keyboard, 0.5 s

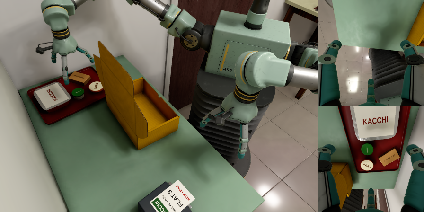R -338 615 783, 1 100 0, -7 0 100, 142, tips 0 -92 140, 79 46 141, -79 46 141. L 240 562 434, 0 100 0, -95 0 32, 142, tips 0 82 147, 71 -41 147, -71 -41 147. Base. Camera 768, 3 73 69, 100 -4 0

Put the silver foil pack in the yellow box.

R> a68 f35 s38 q25
